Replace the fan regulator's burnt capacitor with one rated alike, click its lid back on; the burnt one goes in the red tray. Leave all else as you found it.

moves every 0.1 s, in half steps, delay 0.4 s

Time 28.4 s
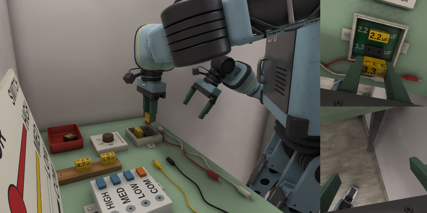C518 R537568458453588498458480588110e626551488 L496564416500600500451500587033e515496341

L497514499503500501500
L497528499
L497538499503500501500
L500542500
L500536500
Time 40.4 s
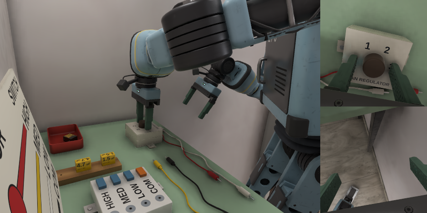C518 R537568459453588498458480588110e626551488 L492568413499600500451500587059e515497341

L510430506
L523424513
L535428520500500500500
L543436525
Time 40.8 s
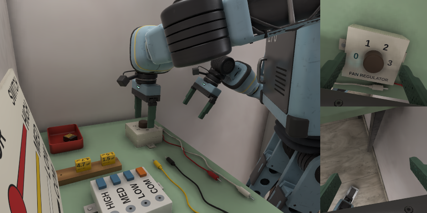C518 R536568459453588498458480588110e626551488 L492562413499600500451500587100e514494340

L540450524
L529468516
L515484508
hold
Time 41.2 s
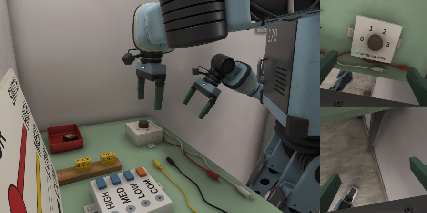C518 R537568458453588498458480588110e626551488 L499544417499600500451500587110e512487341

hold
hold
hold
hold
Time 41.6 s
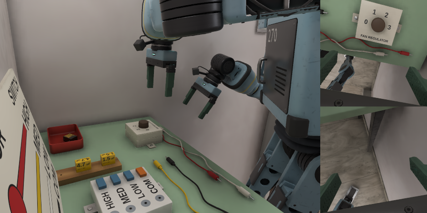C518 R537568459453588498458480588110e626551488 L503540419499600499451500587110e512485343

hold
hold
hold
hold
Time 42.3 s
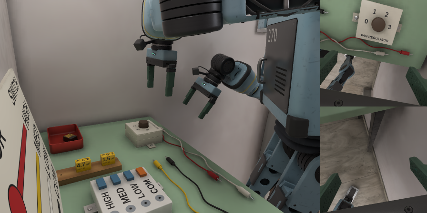C518 R537568458453588498458480588110e626551488 L503540419499600499451500587110e512485343

done
